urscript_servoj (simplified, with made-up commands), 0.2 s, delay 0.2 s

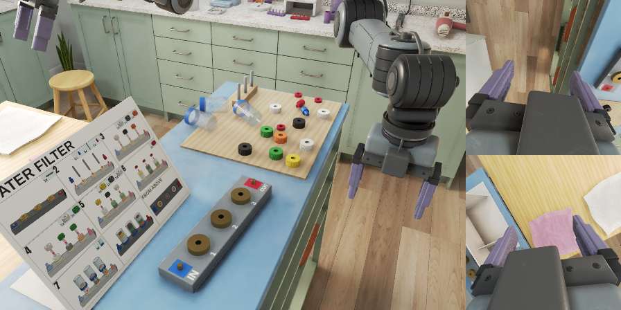R joints -8 3 12 128 23 -92 -17, 430 -382 353, 46 -14 -88, -29 -96 0, 94. L joints 7 3 24 92 0 -100 -25, 441 429 212, 0 0 -100, 0 -100 0, 94. Torso joints 757. Base. Camera 975 431 638, -72 -39 -58, -47 88 -1
right: servoj([-0.1390, 0.0455, 0.2127, 2.2330, 0.4042, -1.6123, -0.2921])
right: rq_move(0)
left: servoj([0.1294, 0.0588, 0.4234, 1.6036, 0.0011, -1.7457, -0.4285])
left: rq_move(0)
set_torso([0.757])
set_base([0.000, 0.000, 0.0000])

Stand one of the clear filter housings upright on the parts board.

right: servoj([-0.1397, 0.0431, 0.2141, 2.2339, 0.4042, -1.6118, -0.2942])
left: servoj([0.1280, 0.0584, 0.4231, 1.6049, 0.0012, -1.7455, -0.4282])
set_base([-0.044, -0.009, -0.1927])
